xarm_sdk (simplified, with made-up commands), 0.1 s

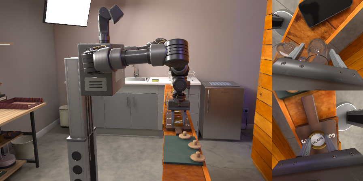R 474 -108 1032, 0 0 -100, -100 1 0, 45. L 523 346 1066, -1 0 -100, 91 41 -1, 85. Base. Camera 399 -1245 1431, -13 97 -19, 99 13 -1
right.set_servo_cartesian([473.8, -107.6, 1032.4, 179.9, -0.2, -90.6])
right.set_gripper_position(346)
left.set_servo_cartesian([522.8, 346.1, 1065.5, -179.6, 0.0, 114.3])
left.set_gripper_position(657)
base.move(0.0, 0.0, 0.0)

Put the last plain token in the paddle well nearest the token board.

right.set_servo_cartesian([473.0, -107.9, 1029.3, 179.9, -0.1, -90.6])
right.set_gripper_position(270)
left.set_servo_cartesian([522.2, 346.0, 1057.9, -179.8, 0.1, 114.3])
base.move(-0.1, 0.0, 0.0)
